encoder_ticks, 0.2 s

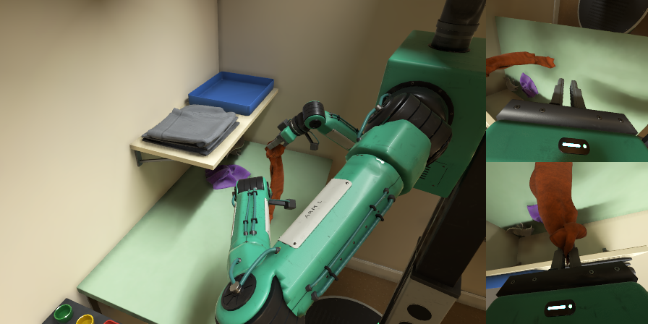R joints 8 13 -36 129 -7 -91 32, 498 -91 338, 66 7 -75, -10 99 0, 9. L joints 29 67 -65 129 65 -51 66, 373 201 269, 8 -49 -87, -15 85 -50, 13. Torso joints 920. Base. Camera 63 836 953, 43 -71 -56, -85 -53 2
2135,2195,1637,3512,1965,1008,2411,9,2383,2808,1305,3519,2785,1465,2796,13,920,0,0,2048

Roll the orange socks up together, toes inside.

2131,2198,1672,3475,1994,999,2424,6,2383,2809,1305,3519,2785,1465,2796,13,919,0,0,2048
